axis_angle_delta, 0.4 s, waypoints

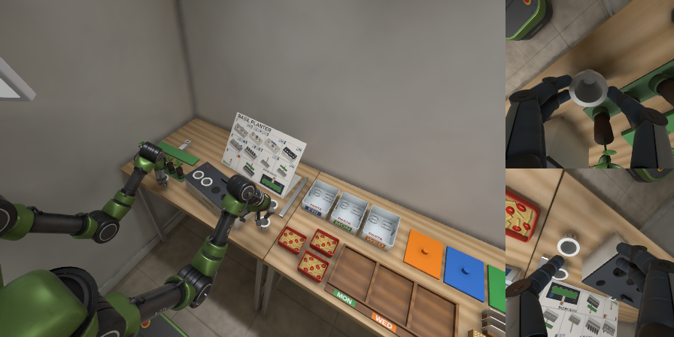R 641 -242 152, 10 17 -98, -63 77 7, 73, tips 0 -46 146, 12 45 147, -12 44 147. L 628 305 59, 0 0 -100, 64 77 0, 47, tips 0 32 145, 12 -32 147, -12 -33 147. Base. Camera 163 -526 976, 60 38 -71, 55 -83 2

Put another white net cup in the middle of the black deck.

right rotation: -0.99 -0.10 0.03 0.1; gripper: 7.4; thumb: 0.0 -0.1 0.0; index: 0.0 0.1 0.0; middle: 0.0 0.0 0.0
left position: 0.3 -1.1 5.0; rotation: -0.86 0.16 -0.49 0.4; gripper: 3.2; thumb: 0.0 -0.9 -0.2; index: 0.0 0.8 -0.1; middle: 0.0 0.8 -0.2
base: 0.0 -0.1 0.0
